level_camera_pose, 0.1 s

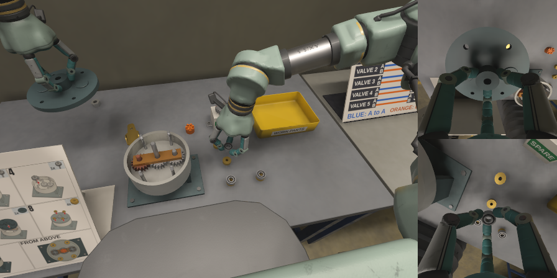R 55 477 343, -11 99 -2, 98 11 19, 22, tips 0 -17 146, 18 9 147, -17 9 146. L -373 314 426, 0 100 0, 76 0 65, 33, tips 0 25 145, 22 -12 146, -21 -12 146. Camera 574, 0 79 61, 100 0 0
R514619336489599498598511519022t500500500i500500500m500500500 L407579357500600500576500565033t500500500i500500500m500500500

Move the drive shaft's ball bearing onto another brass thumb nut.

R515633336489599498598511519007t500510495i482491490m517492491 L407578356500600500576500565018t501473485i464523471m530516480
